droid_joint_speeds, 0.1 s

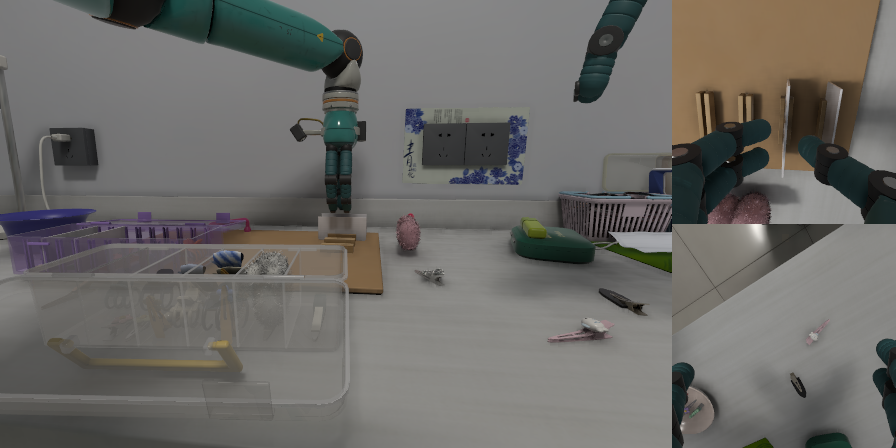R joints 137 52 -71 105 112 -98 -4, 438 -33 942, 0 0 -100, 0 100 0, 126, tips 0 -75 146, 12 74 147, -12 74 147. L joints 126 75 -94 71 -74 85 51, 624 357 825, 0 -1 -100, 88 48 0, 20, tips 0 19 145, 12 -17 146, -12 -18 146. Torso joints 305. Base. Head 34 10. Camera 163 52 884, 81 56 -17, 56 -83 0

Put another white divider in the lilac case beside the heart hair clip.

[0.00, 0.00, 0.00, 0.00, 0.00, 0.00, 0.00, 0.00, 0.000, 0.000, 0.000, 0.000, 0.000, 0.000, 0.000, 0.000, 0.000, -0.11, -0.05, -0.01, -0.05, -0.02, -0.11, -0.02, 0.84, 0.000, 0.000, 0.000, 0.000, 0.000, 0.000, 0.000, 0.000, 0.000, 0.000, 0.000, 0.000, 0.00, 0.00, 0.00]
